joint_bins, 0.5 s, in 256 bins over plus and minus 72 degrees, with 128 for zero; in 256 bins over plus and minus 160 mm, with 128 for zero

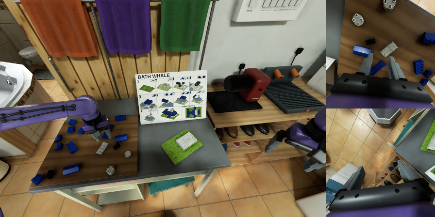R joints 151 96 52 128 43 144 -171, 350 -376 237, 0 0 -100, 50 86 0, 94. L joints 136 58 29 111 -52 -76 82, 468 322 95, 0 -1 -100, -41 91 -1, 44. Torso joints 760. Base. Camera 132 6 639, 71 5 -70, 7 -100 0

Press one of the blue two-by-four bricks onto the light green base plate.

128 128 128 128 128 128 128 255 155 157 106 117 124 107 138 120 129 128 128 128
